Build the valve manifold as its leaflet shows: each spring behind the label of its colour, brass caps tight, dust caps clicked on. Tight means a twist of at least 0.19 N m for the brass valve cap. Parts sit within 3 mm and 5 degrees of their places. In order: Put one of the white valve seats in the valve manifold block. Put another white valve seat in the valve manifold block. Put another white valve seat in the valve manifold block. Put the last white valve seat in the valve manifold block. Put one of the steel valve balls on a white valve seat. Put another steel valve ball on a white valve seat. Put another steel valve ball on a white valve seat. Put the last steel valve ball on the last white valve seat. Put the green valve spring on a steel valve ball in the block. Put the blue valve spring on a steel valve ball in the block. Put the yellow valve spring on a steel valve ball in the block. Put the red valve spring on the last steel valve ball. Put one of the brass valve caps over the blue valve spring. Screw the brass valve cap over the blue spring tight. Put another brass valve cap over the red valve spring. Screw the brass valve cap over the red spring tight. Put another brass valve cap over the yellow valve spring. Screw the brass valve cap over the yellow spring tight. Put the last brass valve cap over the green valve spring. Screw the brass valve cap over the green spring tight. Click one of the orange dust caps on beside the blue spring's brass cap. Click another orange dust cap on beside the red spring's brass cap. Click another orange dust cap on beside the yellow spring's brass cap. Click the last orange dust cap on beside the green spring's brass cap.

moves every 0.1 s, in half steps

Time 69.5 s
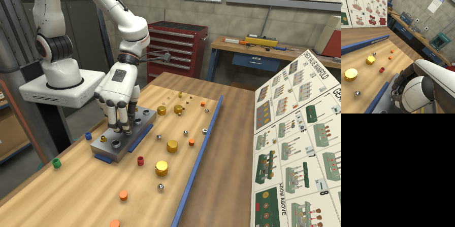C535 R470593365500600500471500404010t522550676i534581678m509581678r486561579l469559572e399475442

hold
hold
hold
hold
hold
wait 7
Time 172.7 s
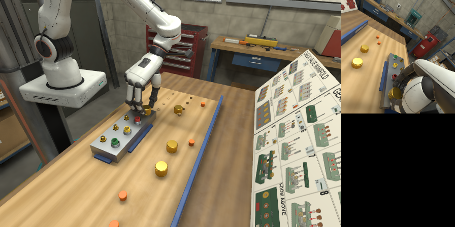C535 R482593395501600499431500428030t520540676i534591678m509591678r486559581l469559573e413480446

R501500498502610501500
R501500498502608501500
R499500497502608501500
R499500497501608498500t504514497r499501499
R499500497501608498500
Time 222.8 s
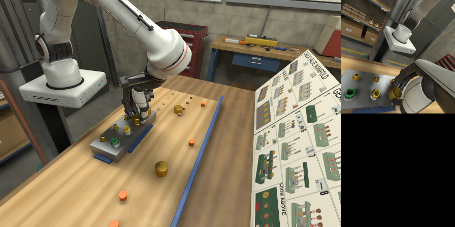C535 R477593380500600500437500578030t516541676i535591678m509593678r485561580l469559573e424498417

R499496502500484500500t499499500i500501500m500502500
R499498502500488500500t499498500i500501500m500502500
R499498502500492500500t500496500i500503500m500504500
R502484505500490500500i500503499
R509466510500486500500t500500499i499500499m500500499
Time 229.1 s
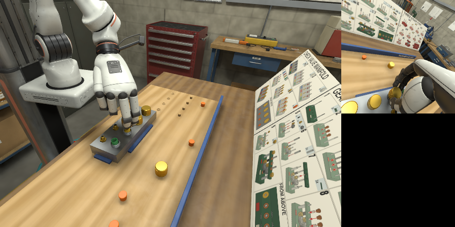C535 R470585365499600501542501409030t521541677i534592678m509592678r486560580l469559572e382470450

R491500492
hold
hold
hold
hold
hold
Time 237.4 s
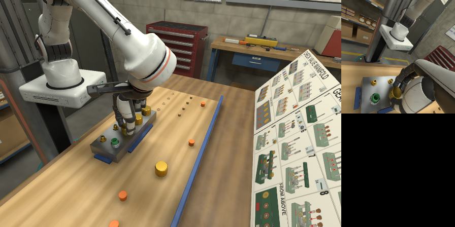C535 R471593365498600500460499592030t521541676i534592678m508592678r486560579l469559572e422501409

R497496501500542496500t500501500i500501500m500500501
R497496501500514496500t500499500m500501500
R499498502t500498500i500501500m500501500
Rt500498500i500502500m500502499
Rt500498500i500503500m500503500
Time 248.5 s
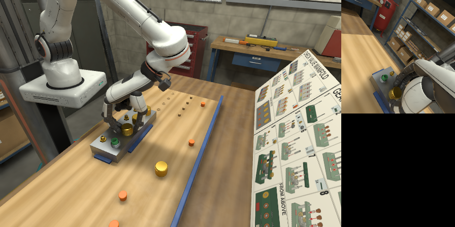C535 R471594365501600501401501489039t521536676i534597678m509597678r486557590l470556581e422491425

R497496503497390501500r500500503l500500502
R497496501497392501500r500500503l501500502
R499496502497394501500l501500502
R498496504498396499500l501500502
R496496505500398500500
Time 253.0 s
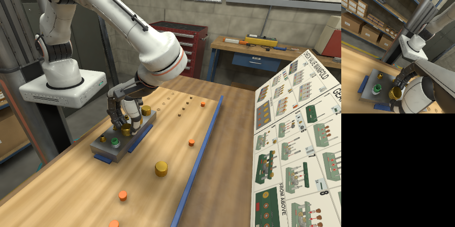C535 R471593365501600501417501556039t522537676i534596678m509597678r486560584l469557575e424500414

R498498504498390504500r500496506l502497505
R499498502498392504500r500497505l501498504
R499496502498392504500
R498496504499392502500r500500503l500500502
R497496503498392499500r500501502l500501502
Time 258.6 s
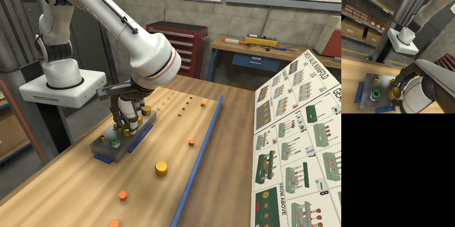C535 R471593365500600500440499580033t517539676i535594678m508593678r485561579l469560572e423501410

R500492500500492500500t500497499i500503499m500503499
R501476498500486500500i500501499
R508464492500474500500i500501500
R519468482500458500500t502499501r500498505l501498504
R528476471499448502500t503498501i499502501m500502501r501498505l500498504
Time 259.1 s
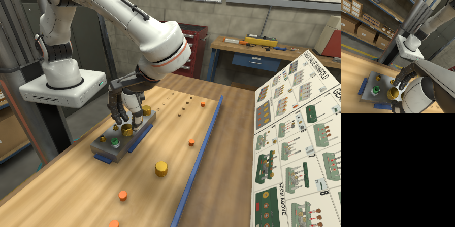C535 R473587363501600501424500565039t517536676i535596678m508596677r485561580l469559573e425502411

R534486467499444502500t504498501r501497510l500497508
R535492465499442502500i499502500r501499506l500499505
R535498465499442502500r499500505l500500504
R535498465497442501500r499500503l501500502
R535498465498442499500r499500503l501500502
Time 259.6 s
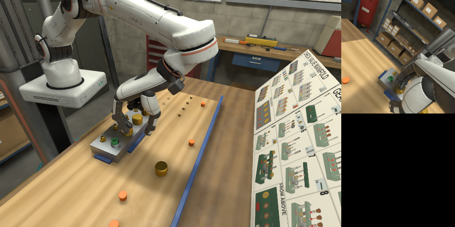C535 R482585353499600501401499517043t521534677i534599678m508598678r486558590l469557581e433510413

R537496466498442499500l501500502
R536498463498440499500r500499502l500500502
R536500463496442498500
R537498464496442498500l501499501
R537498464499442497500l501499501
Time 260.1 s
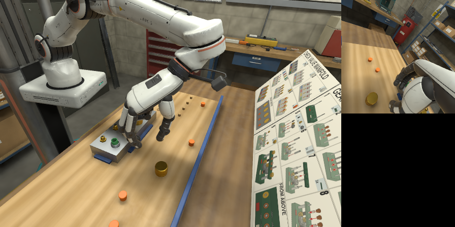C535 R492586343499600501407499464043t521534677i534599678m508598678r486557593l469556584e436510416

R535496465499442497500
R534496467497444497500
R532496472497450497500
R521498481497464497500
R510498491
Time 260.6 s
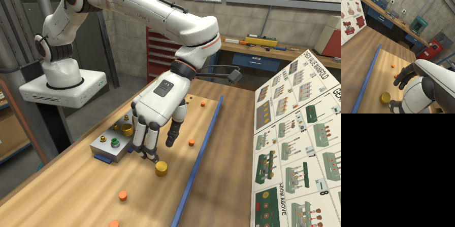C535 R500585335499600501433500426043t521534677i534599678m508598678r486557594l470556584e433506418

hold
hold
hold
R497532501500498500500
R498564499
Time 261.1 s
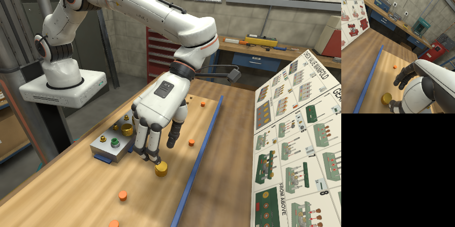C535 R501587334500600500435500424043t521534677i534599678m508598678r486557594l470556584e433505418

R498574499
R499556502
R498538504
R499522502t500503500i500498500m500497500
R497510501t500505500i500496500m500494500
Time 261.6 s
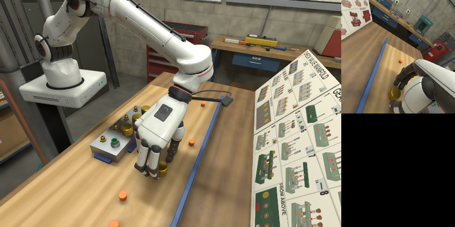C535 R501602334499600500435500424042t521535677i533598678m508598678r486557594l470556584e435509417

R497502501i500496500
Rt500504500i500496500m501494500
Rt500504500i500496500m501499499
Rt500499500i500496500
Ri500499500m500500499
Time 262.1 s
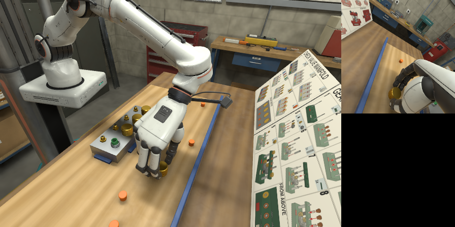C535 R501602334500600500435500424033t521539677i534593678m509593678r486557594l470556584e435509417

Rt501506498i500498499m499495499r500500499l500500499
Rt501512498i499497499m499493499r500500496l501500496
Rt501512498i499496499l501501496
Ri499495499m500494498r500500496l501501496
R497482501500494500500r500500496l501501496
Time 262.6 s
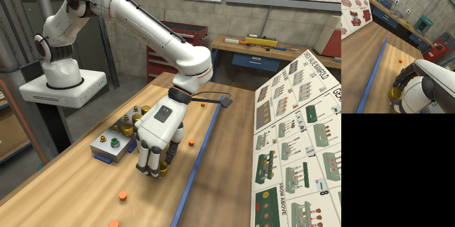C535 R501602334499600500435500424030t521540677i533592678m509591678r486557589l470556580e435509417

R495462502500486500500t500511497r500501496
R478446510500472500500t501513497m500493498r500501496l500501497
R462442518501460498500t501514496i499494498m500492497r500501496l500501497
R448446525501452498500t501515496r500501496l500501497
R435456529500448500500r500501496l500501497
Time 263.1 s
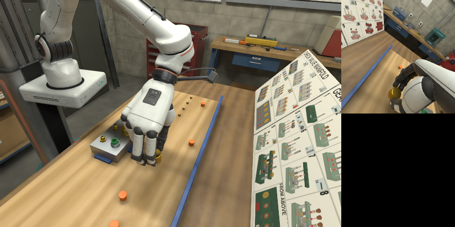C535 R494590337500600500460500408030t521540676i533592678m509591678r486558583l470558575e422491424

R427470534500446500500r500501497
R421478538500444500500
R415482541501442498500t500514497r499502499l500501499
R415488541501442498500
R421492536500448500500
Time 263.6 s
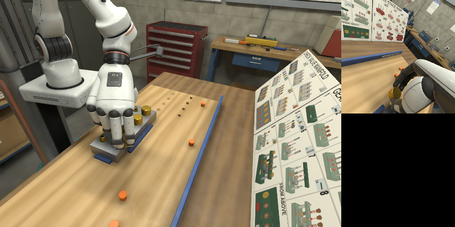C535 R473586347500600500513500401030t521540677i533592677m509591678r486560580l469560572e394474439

R441494527502462501500r500502499
R463496515502476501500
R482498505502488501500
hold
hold
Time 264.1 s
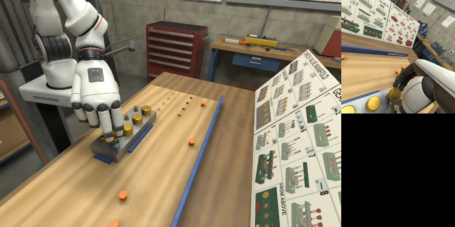C535 R464585350500600500534500406030t521540677i533592677m509591678r486561579l469560572e385471445

hold
hold
hold
R499500502
hold
hold
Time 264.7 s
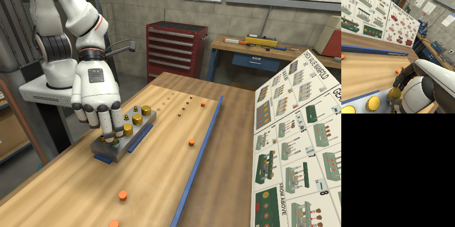C535 R464585350500600500533500406030t521540677i533592677m509591678r486561579l469560572e385471445

hold
R500512500
R499526502
R499530502
R499522502
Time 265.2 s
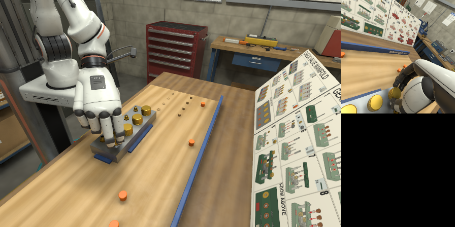C535 R464591350499600500534500406030t521540677i533592677m509591678r486561579l469560572e387472443

R497516501
R497508501501504498500
R499502502501526498500
R499500502500548500500
R501500503499560502500
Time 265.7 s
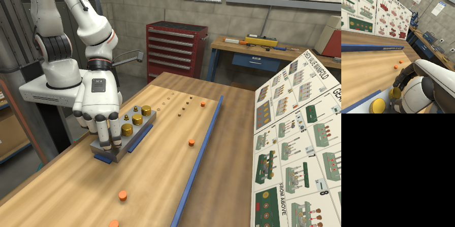C535 R464592350501600501510500401030t520540677i533592677m509591678r486561579l469560572e390472441

R501500503499570502500m500491496
R499500502499584502500
R500500500499592502500
R502500501499598502500
R502500501501604503500
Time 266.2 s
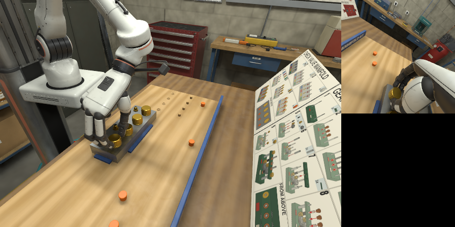C535 R464592350501600499433500426030t520540677i533591677m509592678r486561579l469560572e405479434

R500500500501606503500
R500500500502608501500
R500500500502608501500
R500500500502606501500
R500500500500610500500
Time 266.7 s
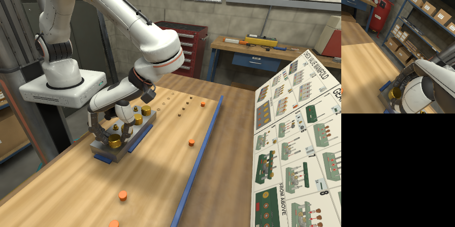C535 R464592351499600499401500517030t520541677i533592677m509592678r486561579l469560572e422496416

R500500500501610498500
R500500500502608496500
R500500500502606496500
R500500500501600498500
R500500500502594496500t502512497i499495499m499491497
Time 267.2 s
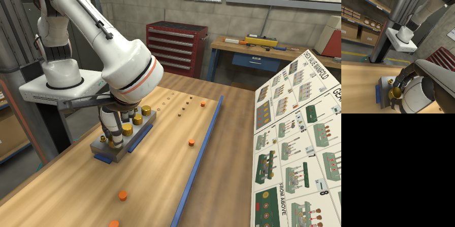C535 R465592350498600499459500591030t520541677i533592677m509592677r486561579l469560572e421508401

R499500502500564496500t501506499i500498500m500496499
R499498502500532496500t499500500i500501500m500501500
Rt499499500
R499500502502502496500t500498500i500502500m500502500
Rt500498500i500502500m500502500
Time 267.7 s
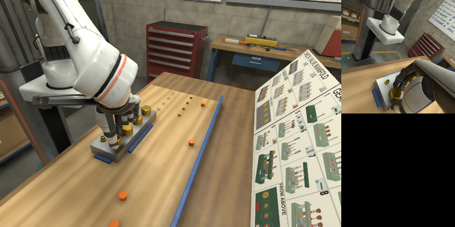C535 R465592350499600500480499598034t520538677i534594678m509594678r486561579l469560572e416506399

Rt500497500i500503500m500503500
R499498502498472499500
R499498502500434500500i500501500r500498505l501498504
R501498503500412500500t501499500l500498504
R501498503499400502500t501500500r500497509l501497508
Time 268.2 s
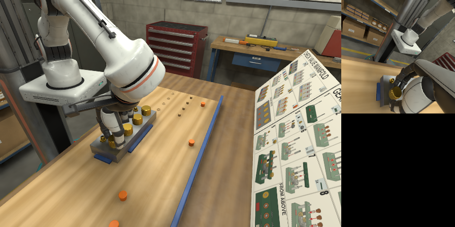C535 R465593350502600500436501577039t520536677i534597678m509596678r486559584l469558576e421507402

R500496504498394504500r500499506l500499505
R499498506500390504500r500500505l500500504
R498496504500390504500r500500503l501500502
R498496504499388502500r500500503l501500502
R498496504497390501500l501500502
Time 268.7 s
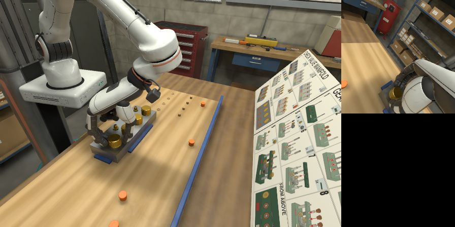C535 R464593350501600501401501485039t521536677i534597678m509597678r486558591l470557582e421495418

R498494504497392501500r500499502l500499502
R498494504499394502500r500499502
R498496504499394502500l500499501
R498496504498396499500l501500501
R498496506499400497500
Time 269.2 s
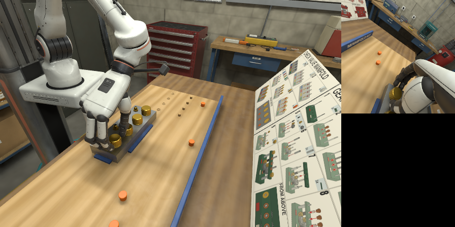C535 R464593350499600501449500414039t521536677i534597678m509597678r486557594l469556584e404478434

R496496505499406497500
R497496503499418497500
R497496503499428497500
R498498504499434497500t501502500
R497496501499450497500t501506500i500496500m500495500
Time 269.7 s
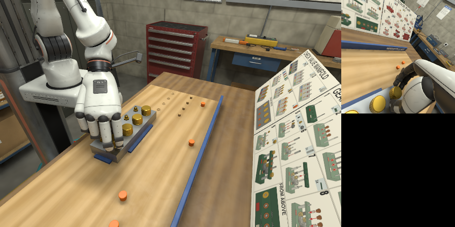C535 R464593351498600500527501404038t521537677i534597678m509596678r486557594l470556584e390473441

R498494499499476497500
R498496499499492497500t500505500i500496500m500495500
R500498500t500501499i500501500m500499499
Rt500507498i499498500m499497499r500500499l500500499
Rt501513497i499496499m499495498r500500496l500500496
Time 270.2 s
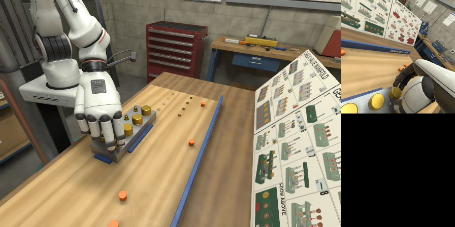C535 R464593350499600500534500406033t522540677i534594678m509593678r486557594l470556584e388472442

Rt501516496i499493498m500493497l501500496
R499498502501516498500r500500496l501501496
R500498500500542500500t501516496m500493498r500500496l501501496
R500498500500558500500t501515496r500500496
R500498500499566502500r500501496l500501497
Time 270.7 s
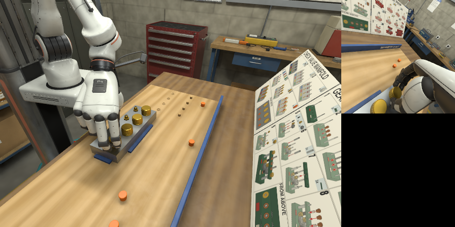C535 R464593350501600500502500400030t521541676i534593678m509593678r486557586l470557577e391473441

R500498500499578502500r500501496l500501497
R500498500499588502500
R500498500499594502500r499501496l500501497
R501498498499602502500
R501498498501606503500
